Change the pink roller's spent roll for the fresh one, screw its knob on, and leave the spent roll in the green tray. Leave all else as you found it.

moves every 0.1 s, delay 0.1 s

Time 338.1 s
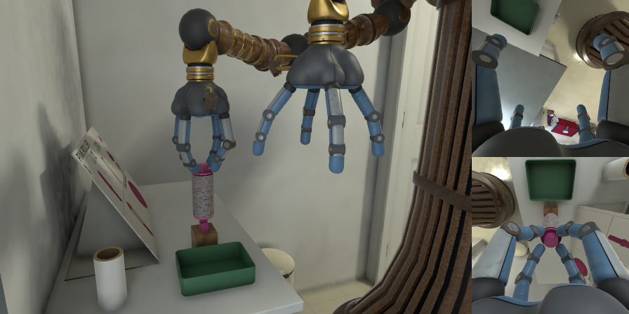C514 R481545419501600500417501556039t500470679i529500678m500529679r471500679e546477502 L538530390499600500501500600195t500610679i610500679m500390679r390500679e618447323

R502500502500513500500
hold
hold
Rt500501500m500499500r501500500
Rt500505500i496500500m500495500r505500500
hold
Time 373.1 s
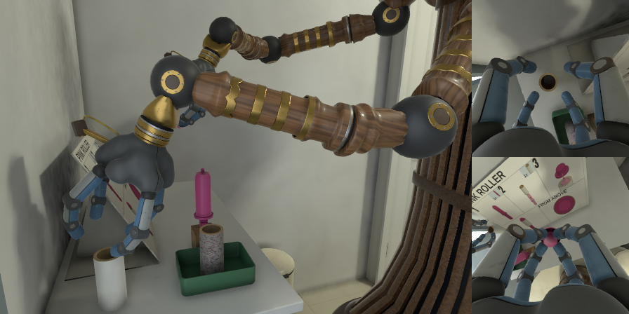C514 R457525472452586480568550554024t500479678i522500677m500522678r478500678e535467582 L443563374453588499436467570078t500549679i549500679m500451679r451500679e580519382

L501509499
L502516498
L502522498
L501524499
L501522501
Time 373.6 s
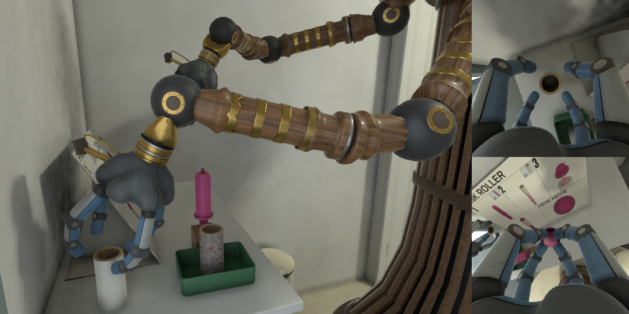C514 R457525472452586480568550554024t500479678i522500677m500522678r478500678e535467582 L444572373454589499436467570078t500549679i549500679m500451679r451500679e580520383

L502516502
L502509501
L502503500
L501500501
hold
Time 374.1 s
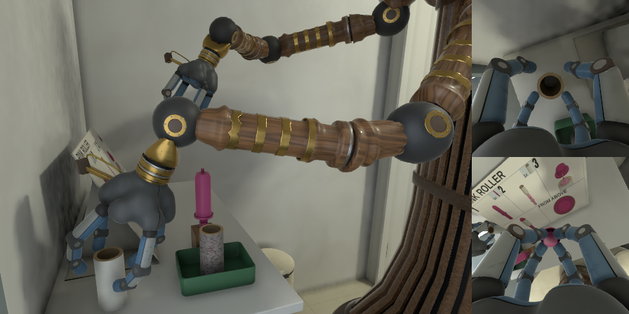C514 R457525472452586480568550554024t500479678i522500677m500522678r478500678e535467582 L444579373453588499436467570078t500549679i549500679m500451679r451500679e581522385

hold
Lt500497500i498500500m500504499r504500499
Lt500491500i492500500m500510499r510500499
Lt500488500i488500500m500513500r513500500
Lt500488500i488500500m500512500r512500500
Lt500495500i488500500m500507500r510500500
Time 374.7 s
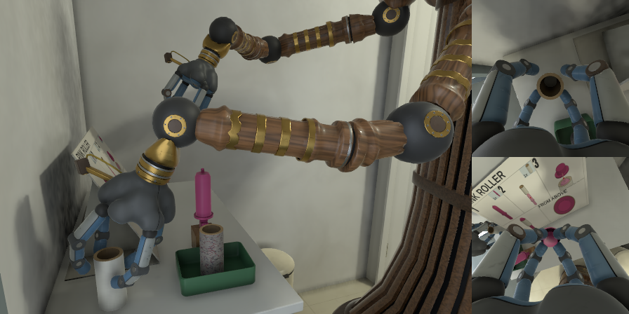C514 R457525472452586480568550554024t500479678i522500677m500522678r478500678e535467582 L443579373453588499436467570058t500539679i541500679m500461679r461500679e581521385

Lt500495500i495500500m500506500r506500500
Lt500496500r501500500
Lt500496499i496500498m500505498r505500498
Lt500496497i493500496m500507496r508500496
Li493500497
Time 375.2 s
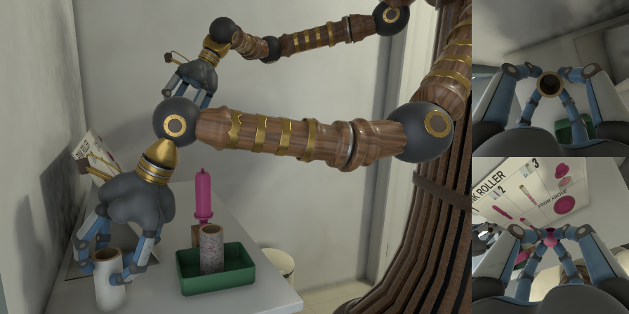C514 R457525472452586480568550554024t500479678i522500677m500522678r478500678e535467582 L443579373453588499436467570047t500533679i535500679m500466679r466500679e581521385

Ri492500496m499486493r513500493 Lr507499497
Lt500497499
L502498501
L502497501
L501492501e496494496
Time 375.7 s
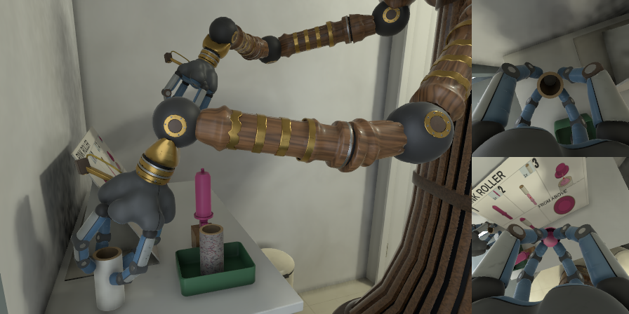C514 R457525472452586480568550554024t500479678i522500677m500522678r479500677e535467582 L444579373453588499436467570047t500533678i533500678m500467678r467500679e581522385

L501484501
L502471501
L502460502
L502453502
L502450504e490484491
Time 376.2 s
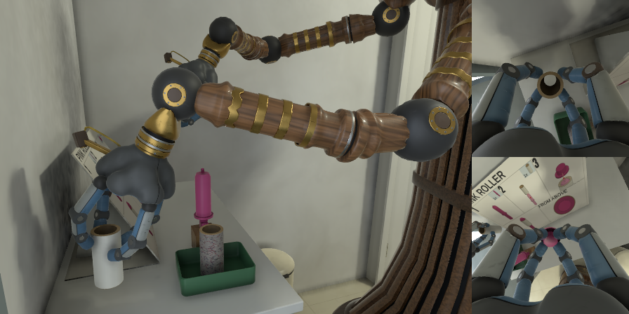C514 R457525472452586480568550554024t500479678i522500677m500522678r479500677e535467582 L444565373453588499436467570047t500533678i533500678m500467678r467500679e581520383

L504449506501501500500i496500499e490483490
L506450507e490485492
L508450510500501499500e489486493
L511450514500502499500e490486494
L515451519500503499500e492489496
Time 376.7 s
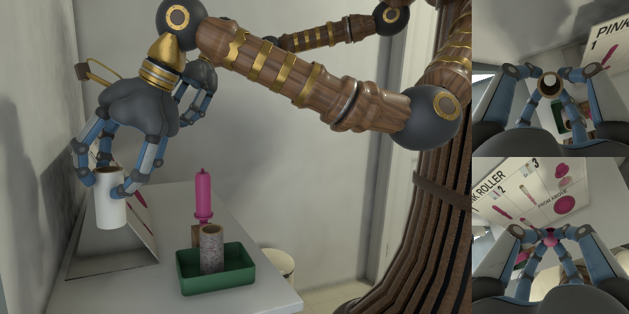C514 R457525472452586480568550554024t500479678i522500677m500522678r479500677e535467582 L447538377453588500437467571047t500533678i534500678m501467678r467500679e578514378

L520456525500503499500e494493499
L526464533500504499500e498500502
L531472539500505499500e502505505
L535484544501506499500e506511508
L537494546501506499500e509516511
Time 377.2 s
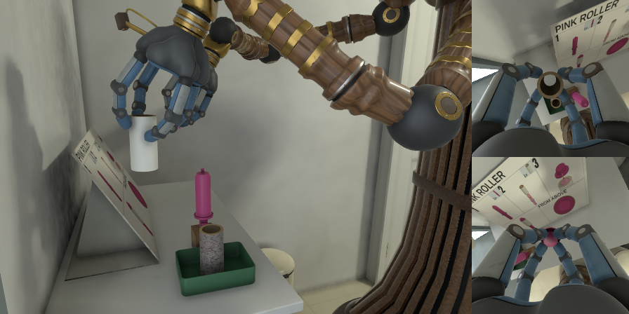C514 R457525472452586480568550554024t500479678i522500677m500522678r479500677e535467582 L460519393453588503443467575046t500533678i534500679m501467678r467500679e578514378

L538499547500506499500e510518513
L537500546500506499500e510517514
L534504542500506499500e510516514
L529509535500505499500e510516514
L518512522e509512510
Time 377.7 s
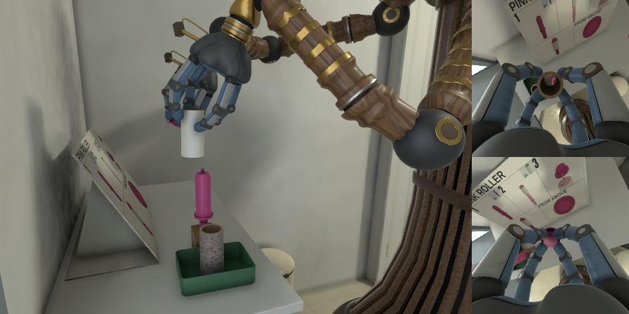C514 R457525473452586480568550554024t500479678i522500677m500522678r479500677e535467581 L479519416453588508451467581046t500533678i534500678m501467678r467500679e586525385

L507512509501501499500
L502507502
L501503501
hold
hold
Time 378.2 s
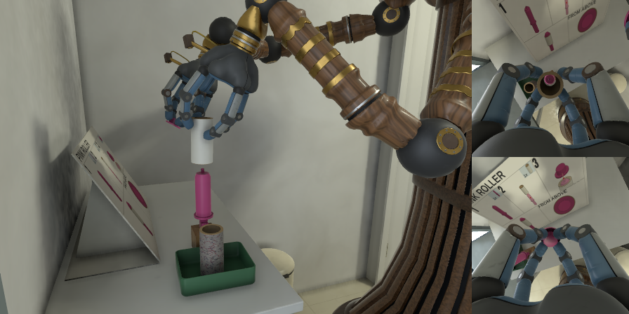C514 R457525472452586480568550554024t500479678i522500677m500522678r479500677e535467581 L482524420454588509452467581046t500533678i534500678m501467678r467500679e589529388

L502502501
L501506500500500499500
L501511500
L500515500
L501516500
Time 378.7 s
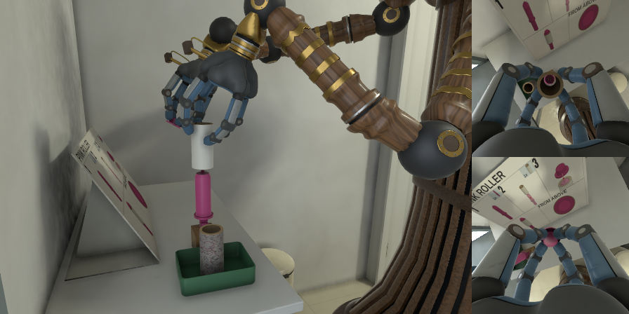C514 R457525473452586480568550554024t500479678i522500677m500522678r479500677e535467581 L482528420455589509452467581046t500533678i534500678m501467678r467500679e590530389

L502517501
L502523501500500500500e510508504
L502530501t500496499i495499498m499505498r506500498e513510505
L501533501
L501533501
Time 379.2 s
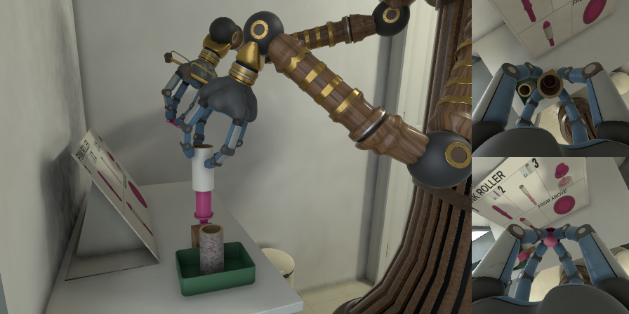C514 R457525473452586480568550554024t500479678i522500677m500522678r479500677e535467581 L482541420455589509452467581046t500533678i534500678m500467678r467500679e597535392

L501530501
L502526501500500500500
L502516501
L501507500
hold
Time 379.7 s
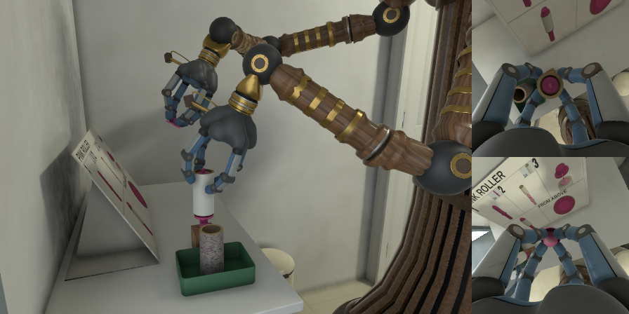C514 R457525473452586480568550554024t500479678i522500677m500522678r479500677e535467581 L482555420455589510452467581046t500532679i533499678m500467678r467501679e604541397

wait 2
L501500501t500498499i498500499m500503499r503499499
Lt500499500i500501500m500501500r501500500
L501500501t500501500i501500500m500499500r499500500
L501499500t500502500i502500500m500498500r498500500
L501492500t500503500i502500500m500497500r497500500e495495494
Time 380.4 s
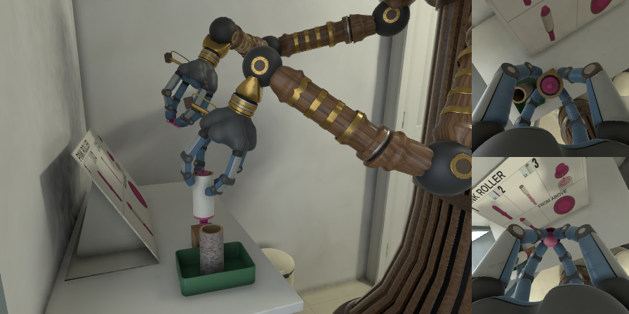C514 R457525473452586480568550554024t500479678i522500677m500522678r479500677e535467581 L482555420455589509452467581047t500533679i535500679m500466679r467501679e604541398

L501483501t500503500i503500500m500497500r497500500e491492491
L502470500t500508500i508500500m500492500r491500500e485489489
R502499500 L503460499t500513500i513500500m500487500r487499500e480486487
R504499494501499499500 L509455493499498500500i510500500m500489500e482485485
R508499485502498497500 L517457484499496499500e488487486
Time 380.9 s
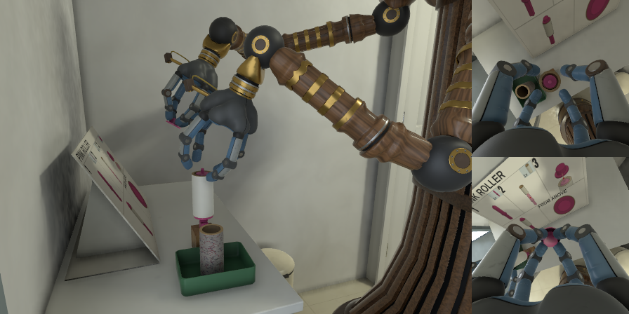C514 R457525472452586480568550554024t500479678i522500677m500522678r479500677e535467581 L482544419455589509452467581065t500543679i543500679m500458678r458501679e600537393

R514500471504497494500 L528468473498493499500e500495489
R519501459507496491500 L536481463497490499500e512503492
R522501451508494489500t501510495i491501496m498485492r514499493 L540490459497489499500e519508495
R522500450508494489500 L541493459497489498500e522507494
R519500458506495490500t501510495i492501496m498486492r513499493 L536495466497491498500e522500483
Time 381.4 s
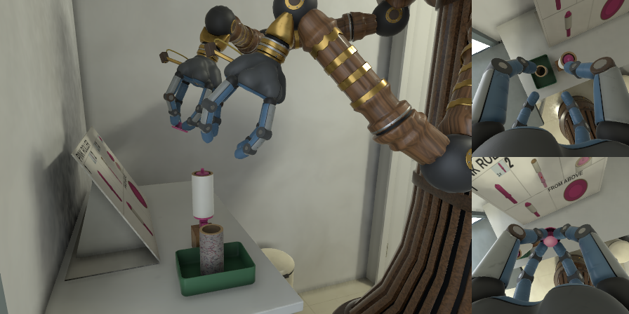C514 R465526455466593485569536563024t500479678i522500677m500522678r479500677e531462562 L497529403455589499440470574078t500549679i548500679m500451678r451500679e604537389

R516499467504496492500i490501496m498485492r514499493 L529496473497492499500e521494472
R514500471504496493500t501511494i489501495m498483491r515499492 L526497476498493499500e521491468
R515502468504496492500t501510495i492501496m498486493r513499493 L529496473498492499500e524490467
R517504463505495491500t501510495i492500496r513500493 L534495467497491500500e530490468
R518509463505495491500t501510495 L537495464497491500500e533491472
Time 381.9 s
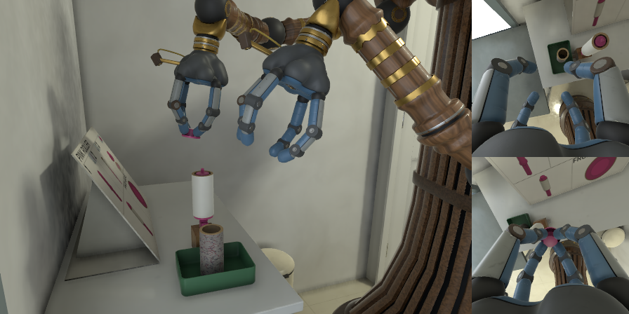C514 R474528434483598493568517572023t500479678i522500678m500522678r478499677e531459534 L514527386456589488429474565078t500549679i548500679m500451678r451500679e618536376

R515515468505495491500t501511494i491500495m498485491 L538494462497490500500e534492477
R510518480504496492500t501510495i492500496m498486492 L534495468498491500500e530494484
R505515493502498496500i491500496m499485492r514500493 L524496479499494500500e520496490
R501510502500499499500t501510495i492500496m499486493r513500493 L513497490499497500500e510497495
Rt501510495 L505498498
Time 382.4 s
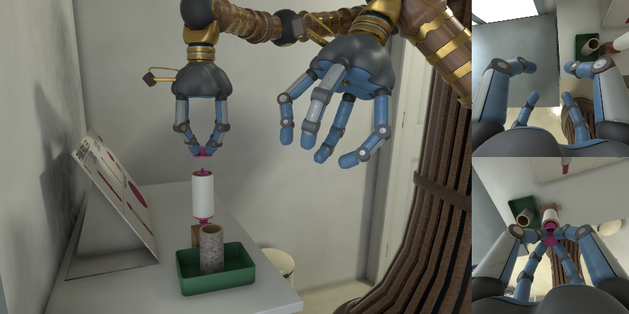C514 R481536420499600501563500578024t500479678i522500677m500522678r478499678e539459508 L532525367457588477420475554078t500549679i548500679m500451678r451500679e636533366

Rm498486493
R502499501t501510495 L501499500
Rt501510495
hold
hold
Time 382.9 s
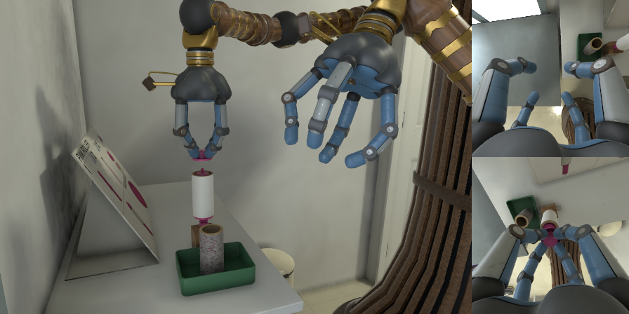C514 R481537420499600500563500578024t500479678i522500677m500522678r478500677e539460508 L533524366458588476419476554078t500549679i548500679m500451678r451500679e637533366

R502498502
L501499501
hold
hold
hold
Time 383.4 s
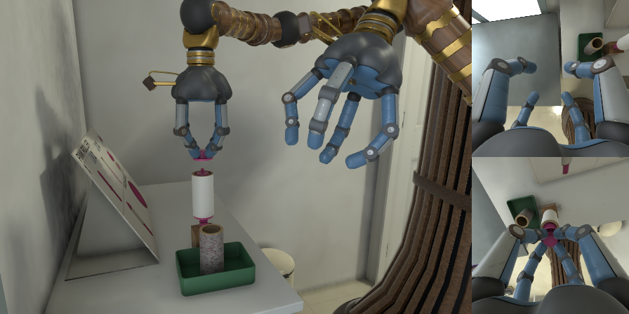C514 R481537420499600500563500578024t500479678i522500677m500522678r478500677e539460508 L533524366458588476419476554078t500549679i548500679m500451678r451500679e637533366

R501501500
R501504500
R501509501
R501511501500500500500
R501511500
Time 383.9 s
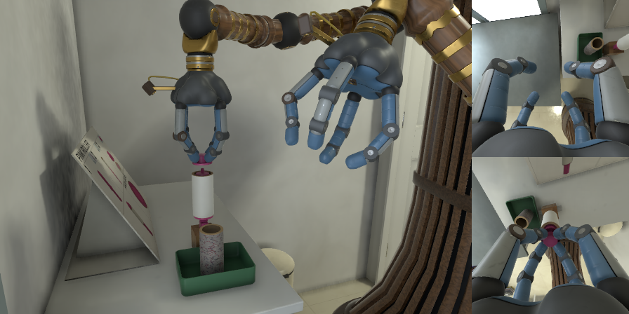C514 R480540420500600500563500578024t500479678i522500677m500522678r478500677e539461507 L533524366458588476419476554078t500549679i548500679m500451678r451500679e637533366

R502508500
R502506502
R502504503t501511494i490500496m499485492
Rt501512493i488500495m499483491r516500492
R501504502t501514492i486500493m499481490r518500490
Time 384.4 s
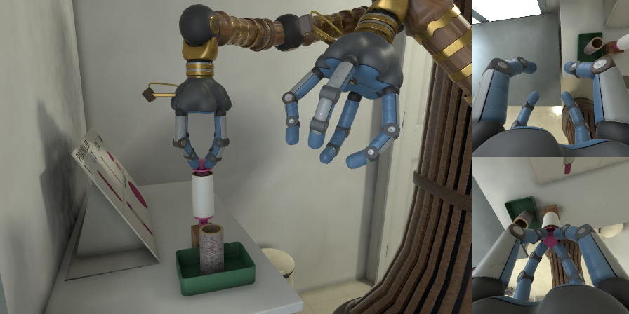C514 R480543419499600500563500578023t500479678i522500677m500522677r478500677e541463505 L533524366458587476419476554078t500549679i548500679m500451678r451500679e637533366

Rt501514492i485500492m499480489r519500489
R502504502t501514492
R502504502500503500500t501514492
R502504503500520500500
R502504503500538500500
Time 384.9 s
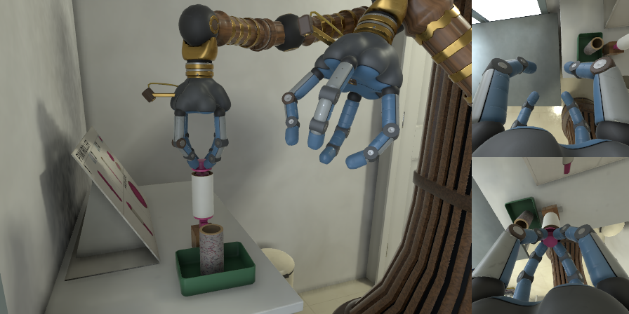C514 R480543419499600500567500574023t500479678i521500677m500522677r479500677e541463505 L533524366458588476419476554078t500549679i548500679m500451678r451500679e637533366

R502504502500546500500
R502504502500548500500e504501493
R503504502500549500500e504503494
R502504501499549500500e506514492
R503503501499549500500e510525489
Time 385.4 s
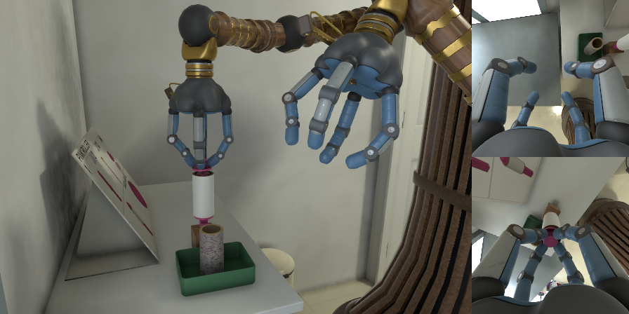C514 R480543419500600500600500495023t500479678i521500677m501522677r479500677e541464505 L533524366458588476419476554078t500549679i548500679m500451678r451500679e637533366

R503504502500549500500
R503504502500549500500
R502504502500526500500t501514492m497481489r518499490
R502504502501487500500
R502503502501461500500
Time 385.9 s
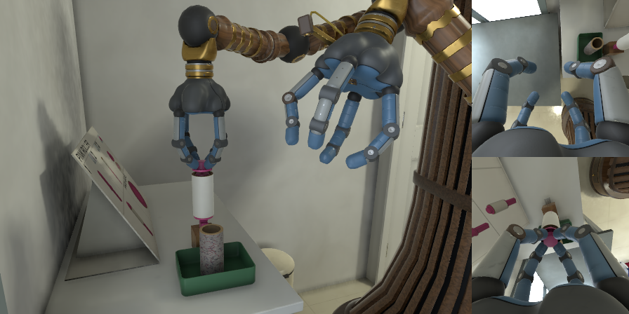C514 R480544420500600500576500435023t500479678i521500677m500522677r479500677e544471503 L533524366458588476419476554078t500549679i548500679m500451678r451500679e637533366

R502499501500454500500t501512493i487500494m499482491r516500492
R502499501499452500500t501514492i486497493m503480489r519503490
R502499501499452500500t501514492i487493493m506480489r519507489
R502499501500452500500t501513493i488488494m509481490r517510491e499490498
R502499501500452501500i487484493m512482490r514513492e496485499
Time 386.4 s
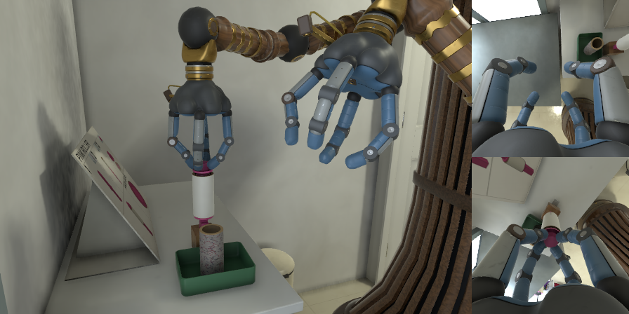C514 R481544419500600500599500517021t500480677i520510676m491520677r482491676e543471503 L533524366458588476419476554078t500549679i548500679m500451678r451500679e637533366

R501499502499452500500t500513492i485480492m516482490r512517493e497486499
R501499503499454499500i485478492m519483491r510519494
R501498503499470500500t500514492i484476491m520485491r509520495
R500499503500488500500m521489493r508517495
Ri482475490m521491494r507511496
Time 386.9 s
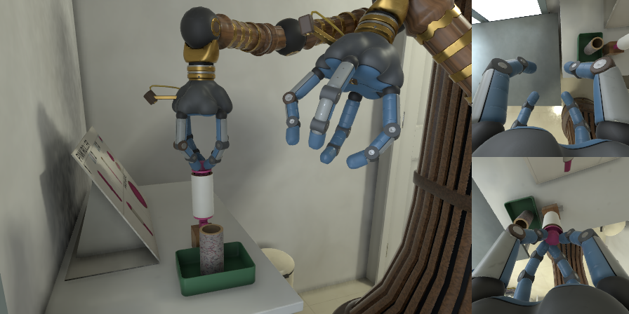C514 R481544419500600500564500577015t500480677i522514677m491515675r484500675e541466505 L533524366458587476419476553078t500549679i548500679m500451678r451500679e637533366

R499499503
R499499503499501500500
R500500503499517500500m516493496r512496493
R500500502500536501500
R500500503500545500500r508498495e506509490
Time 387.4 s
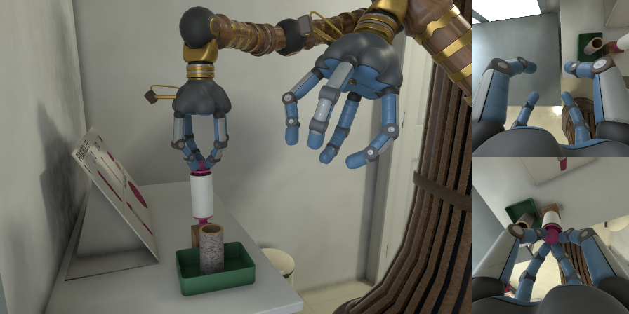C514 R481544419500600500577500564020t500478678i523511677m498517676r486504674e541466505 L533524366458588476419476554078t500549679i548500679m500451678r451500679e637533366

R500500503500547500500
R500501504500548500500i477482487r504498497
R500501504500549500500
R501501504500549500500m505493496r503498499
R501501505501548500500
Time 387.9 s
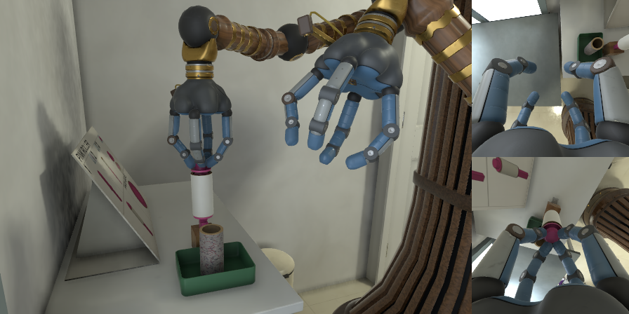C514 R480544419500600500598500481020t500477679i527506679m504517676r489504672e543470504 L533524366458588476419476553078t500549679i548500679m500451678r451500679e637533366

R502501505501548500500e503498491
R502501504500549500500
R502501504500549500500
R502501504500548500500t501518490i475483486m503494497r502499499 L501499502
R502501503500548500500
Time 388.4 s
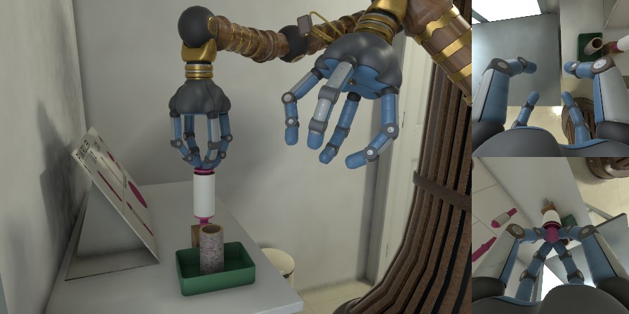C514 R480544419500600500545500411020t500477679i527506679m504517676r489504673e544471503 L533524366458588476419476554078t500549679i548500679m500451678r451500679e637533366

R503501502500548500500
R504501502500548500500t501518490r501499499e503500494
R505501501500548500500t501518489
R505501501500548500500t502518489m503495497
R505501501499548500500t502518489i475484486
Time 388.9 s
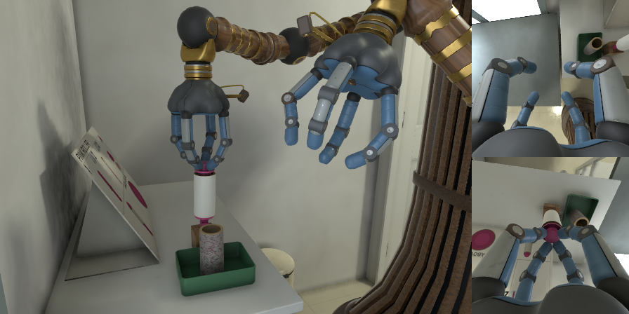C514 R480544420500600500458500409021t500477679i527506679m504517676r488504673e544472503 L533524366458588476419476554078t500549679i548500679m500451678r451500679e637533366

R504500501499549500500t502518490m502495497
R504500501500549499500t502518490
R504500500500548500500t502518490e503497491
R503500499500548500500t502518490
R502500499499548500500t502518490m503496498
